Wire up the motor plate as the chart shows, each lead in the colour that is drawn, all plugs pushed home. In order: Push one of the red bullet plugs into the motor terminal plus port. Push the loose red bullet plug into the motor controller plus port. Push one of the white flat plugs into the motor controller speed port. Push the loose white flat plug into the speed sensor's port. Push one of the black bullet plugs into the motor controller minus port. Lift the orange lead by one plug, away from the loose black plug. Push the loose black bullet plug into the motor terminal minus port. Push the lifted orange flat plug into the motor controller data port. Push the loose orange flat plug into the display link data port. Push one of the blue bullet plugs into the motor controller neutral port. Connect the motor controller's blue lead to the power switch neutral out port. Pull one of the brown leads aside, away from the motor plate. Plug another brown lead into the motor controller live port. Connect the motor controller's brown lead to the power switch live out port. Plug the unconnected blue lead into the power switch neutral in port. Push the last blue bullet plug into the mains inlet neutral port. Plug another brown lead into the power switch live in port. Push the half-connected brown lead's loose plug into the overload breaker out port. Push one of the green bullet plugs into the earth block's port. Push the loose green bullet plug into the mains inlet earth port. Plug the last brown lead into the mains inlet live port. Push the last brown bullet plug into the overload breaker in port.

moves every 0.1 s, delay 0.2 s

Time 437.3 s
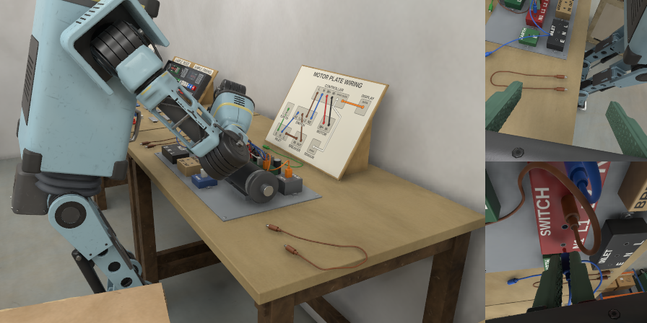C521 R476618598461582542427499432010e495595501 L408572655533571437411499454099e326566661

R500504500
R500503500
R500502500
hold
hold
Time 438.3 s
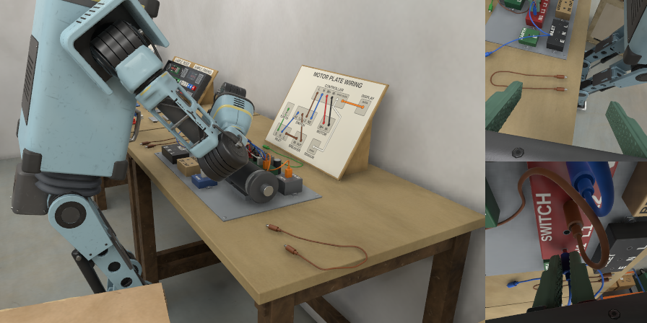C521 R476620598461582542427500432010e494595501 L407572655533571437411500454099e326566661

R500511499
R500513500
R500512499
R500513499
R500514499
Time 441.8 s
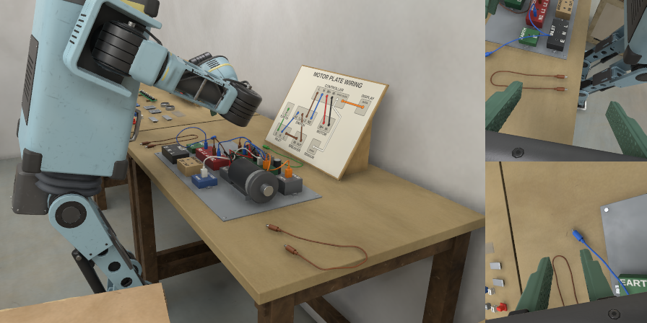C521 R478601639508580559551547429033e504571534 L408572655532571437411499454099e326566661

R500525519497481471500
R500530515499482474500
R501534510501484478500
R502534507501490486500e492509504
R503531506e491510504
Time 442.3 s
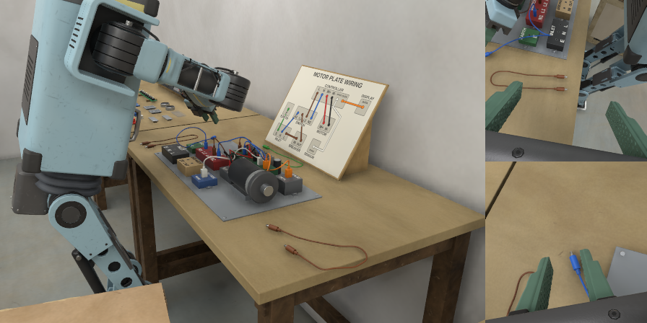C521 R477615650529574561588506452033e497566547 L407572655532571437411499454099e326566661

R502521504e493508502
hold
hold
hold
R500501499500500500500
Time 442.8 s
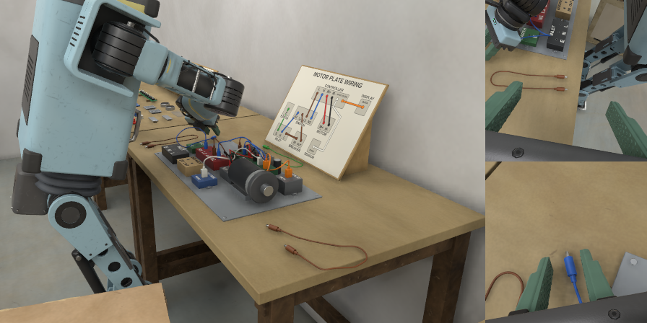C521 R478626652531571563590499457033e493570549 L407572655533571437411500454099e326566661

R500501500501499500487
R500503500502498500500
R500504500503498499500
R500504500504497499500e502501496
R499504500504497499500e505492500
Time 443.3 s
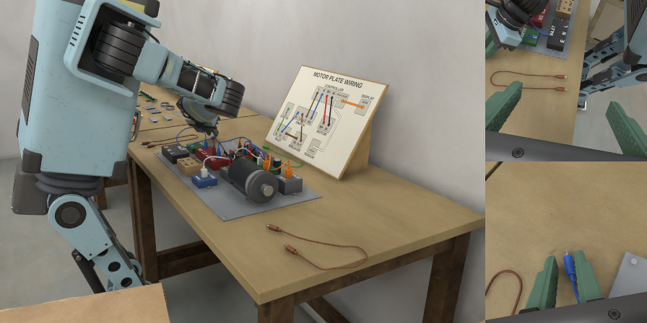C521 R478627652530569566591499459020e494571548 L408572655533571437411499454099e326566661

R500504499504497499500e507485503
R500506499503497499500e505487504
R501505500e502491504 L500500500
R500506500e499495504
R500505500e499495504
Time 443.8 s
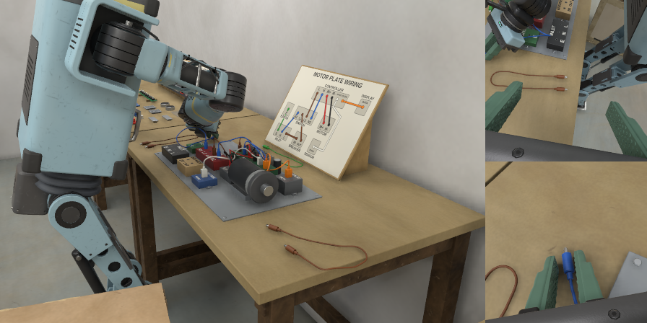C521 R478630651528564571593500464020e496566548 L408572655533571437411500454099e326566661

R500500500e500502499
Re500505497
hold
hold
hold
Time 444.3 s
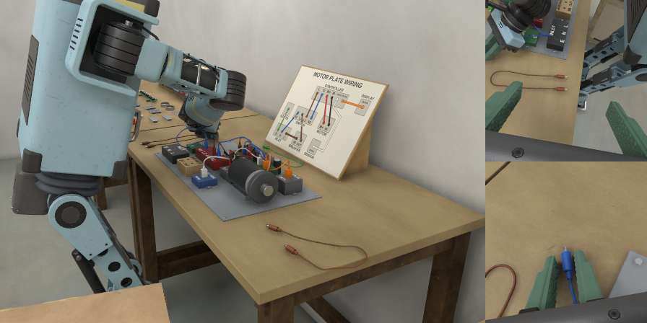C521 R478630652528564571593500464020e496566549 L408572655533571437411499454099e326566661

hold
R500500500500500500480
hold
hold
hold
hold
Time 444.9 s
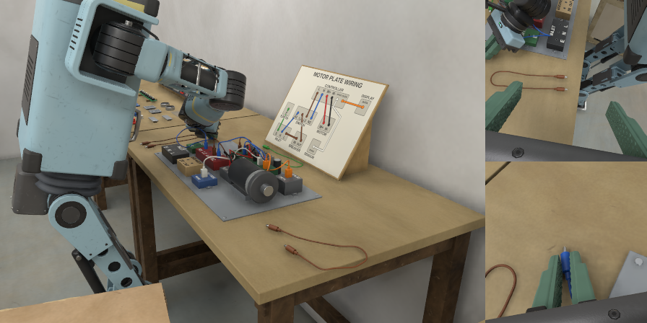C521 R478630652528564571593500464011e496566549 L408572655533571437411500454099e326566661

hold
R500485499498502505500
R499468497496505510500
R496458492494508519500e517470496
R493458485491510527500e520471491
R488460478490509531500e521478484
R484466472490508533500e520487478
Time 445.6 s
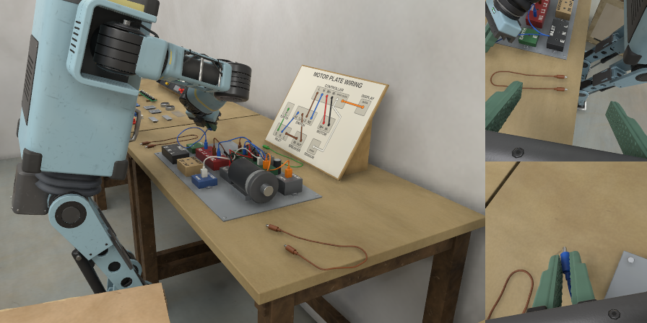C521 R477619650522572566589513457011e501558548 L407572655533571437411500454099e326566661

R481470464489508533500e519494474
R477476458487507532500e516499473
R475483453482507528500
R474488450476506524500
R474496451472507521500
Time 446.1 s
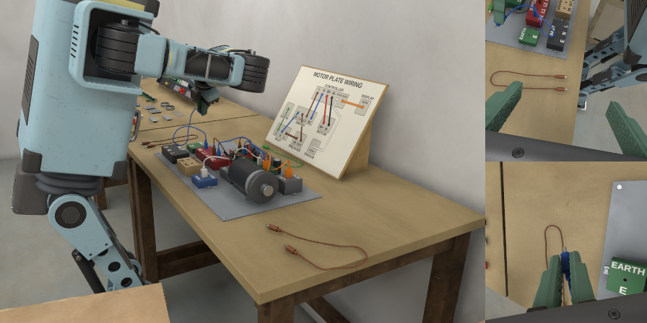C521 R468601633483586549562548438011e511552536 L408572655533571437411499454099e326566661

R475501454470508518500
R476507457469508516500
R478514460469509515500
R483526467472509514500
R487535475476509512500
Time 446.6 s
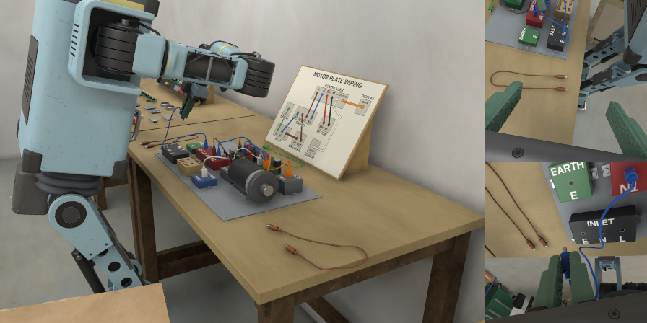C521 R454600605452587505533523409011e512555532 L407572655533571437411500454099e326566661

R493535486486506507500
R497530495495502502500
R499518500
hold
R501500500
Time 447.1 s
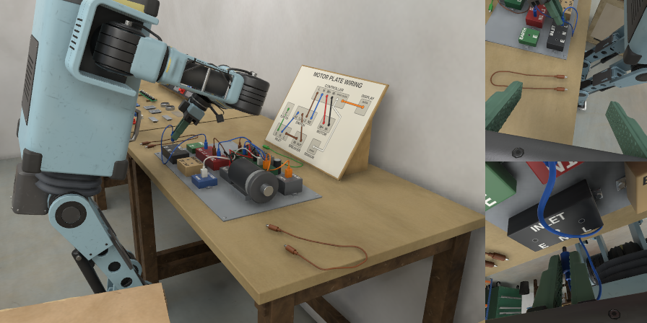C521 R449615596439578487521500402011e509565531 L408572655533571437411499454099e326566661

hold
hold
hold
R503502503
R505503505
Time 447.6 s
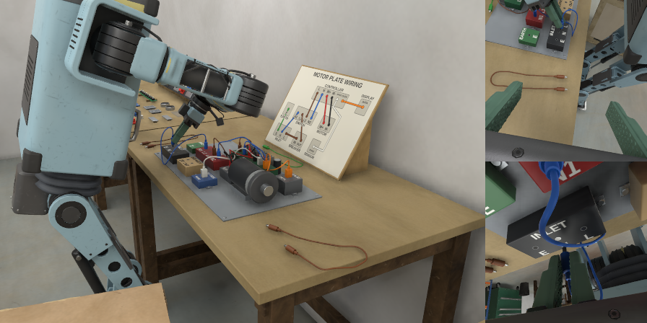C521 R449617596439578487521500402011e508565531 L408572655533571437411500454099e326566661

R503504504
R501504502
R500504500
R500503500
R500503500
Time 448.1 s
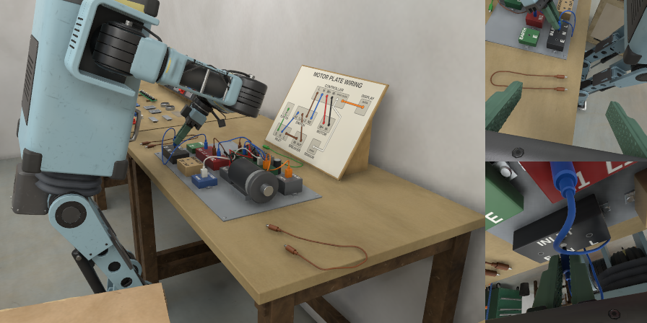C521 R451618598439578487521500402011e508566532 L408572655533571437411499454099e326566661

R500503500
hold
R500502500
hold
hold
hold
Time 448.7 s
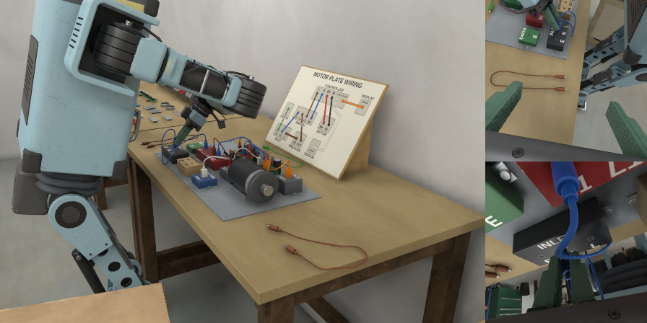C521 R451619598439578487521500402011e507566532 L407572655533571437411499454099e326566661

R500504500
R500506500
R500508500
R500509499
R500510499
R500512499
R500511499
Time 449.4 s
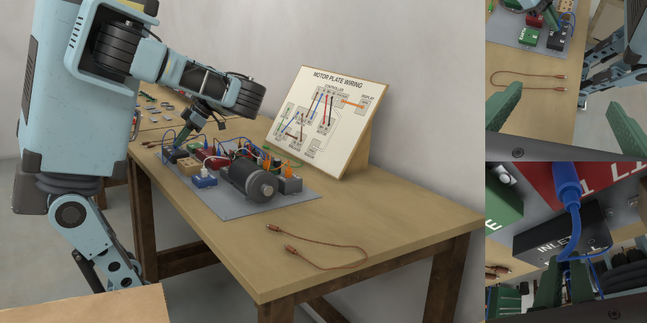C521 R451620598439578487521500402011e507567532 L407572655533571437411500454099e326566661

R500514499
hold
R501500500500500499500
R501500500500500498500
hold
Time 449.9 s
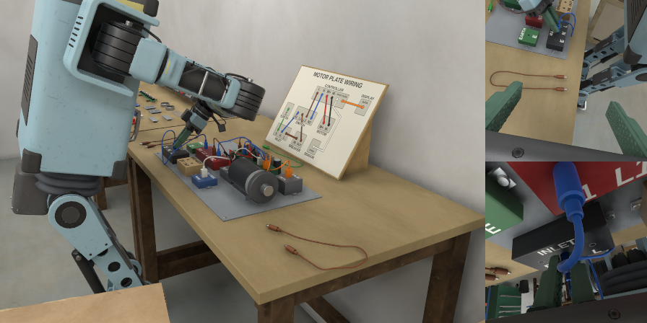C521 R450621598438577487522501402011e506568532 L407572655533571437411500454099e326566661

hold
hold
hold
R501500500500500499511
hold
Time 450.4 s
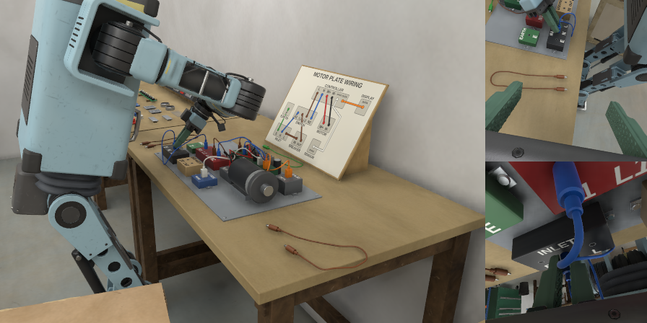C521 R450621598439578487522500402011e507568532 L407572655533571437411500454099e326566661

hold
hold
R502492500
R507475501
R513459501501499500511
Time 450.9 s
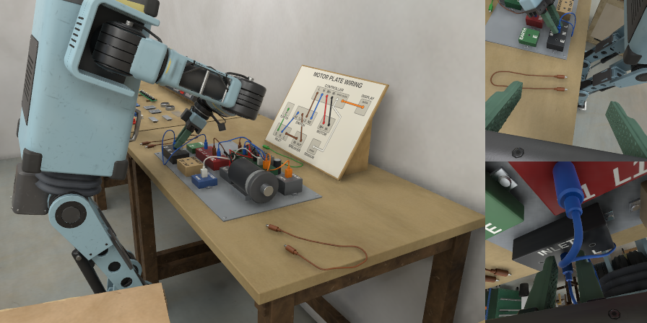C521 R451621598439578487522500402022e507567532 L408572655533571437411500454099e326566661

R518450500503498499500
R523454488507494497500
R528469468515487495500
R532483453522482494500
R533490447525481495500
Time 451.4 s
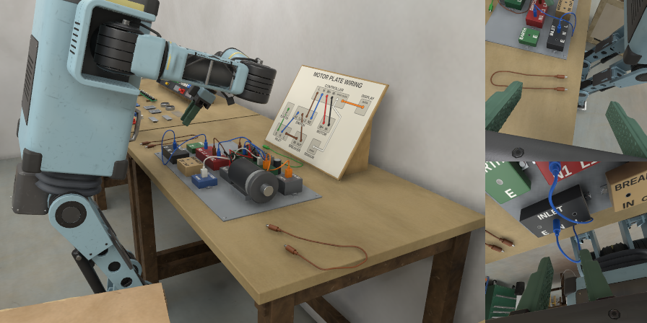C521 R460599594443582490529508405033e513556528 L407572655533571437411500454099e326566661

R532493446526480497500
R531496445527480498500
R530497445527480500500
R530499445526481501500
R530500445524481502500
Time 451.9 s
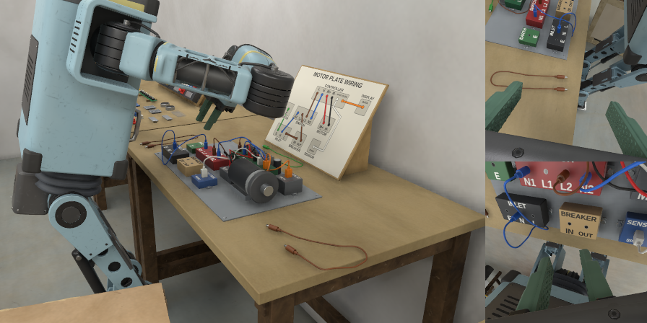C521 R478594565450585513561546435033e520553487 L408572655533570437411500454099e326566661

R530501444521481501500
R530502445519482499500
R530503445518482497500
R529504445518482494500
R529506445518482491500
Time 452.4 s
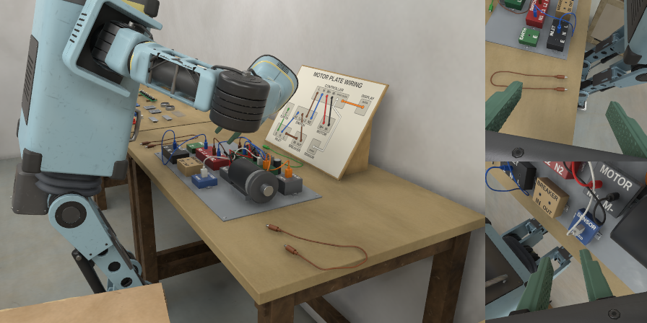C521 R495595535442577528576563483033e505550448 L407572655533571437411500454099e326566661

R528507445519481489500
R527508446520481489500
R527510448522481489500
R526512450523482489500
R525514451524482490500
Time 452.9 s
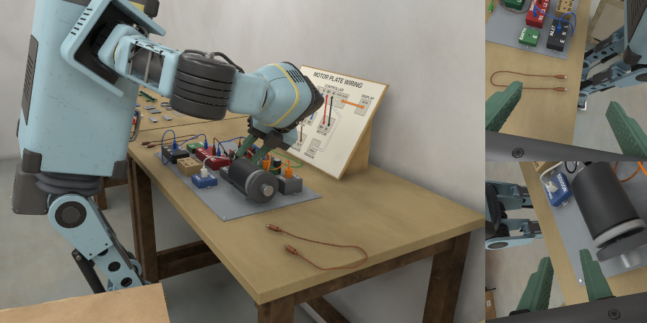C521 R510598505445575537583546531033e490539431 L407572655533571437411500454099e326566661

R525519451525481492500
R524525453524481494500
R518535464521483496500e518525517
R510543477518485497500
R502540491510491498500
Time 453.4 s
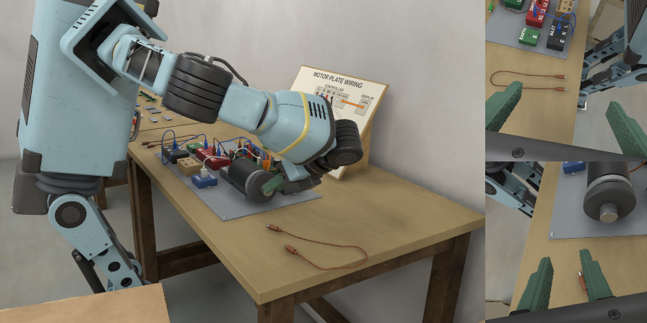C521 R524609478441564550570510570033e488540429 L407572655533571437411500454099e326566661

R495533501
R495518504500499500500
R498507502
hold
hold
